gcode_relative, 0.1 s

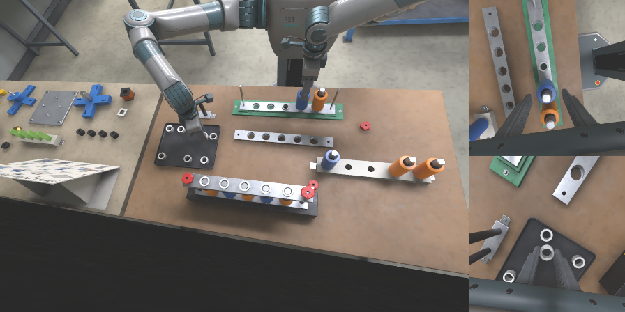R 579 -362 65, -2 0 -100, 91 42 -1, 31. L 393 23 145, -1 -2 -100, -100 -1 1, 68. Base. Camera 964 -33 844, -36 -21 -91, -17 97 -16

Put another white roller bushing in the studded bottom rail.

T1 G91 G1 X-13.4 Y19.1 Z0.5 A-0.1 B0.4 C-1.6 S21.3
T2 G91 G1 X5.6 Y8.0 Z4.8
